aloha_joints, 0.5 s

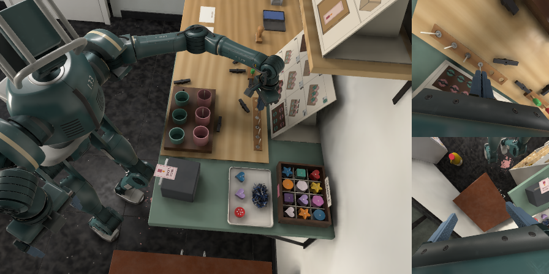R joints -8 131 34 100 -45 101 -150, 357 -322 317, 0 0 -100, 0 100 0, 110. L joints 91 46 -82 55 -94 98 -121, 576 412 86, 0 0 -100, -76 65 0, 1. Torso joints 372. Base. Camera 719 -362 1031, -23 49 -84, 88 48 4
[1.596, 0.803, -1.439, 0.965, -1.644, 1.706, -2.117, 0.01, -0.138, 2.290, 0.587, 1.742, -0.787, 1.756, -2.625, 1.00, 0.372, 0.000, 0.000, 0.000]

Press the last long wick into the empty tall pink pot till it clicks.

[1.660, 0.873, -1.391, 1.328, -1.575, 1.828, -1.815, 0.00, -0.138, 2.290, 0.587, 1.742, -0.787, 1.756, -2.626, 1.00, 0.372, 0.000, 0.000, 0.000]
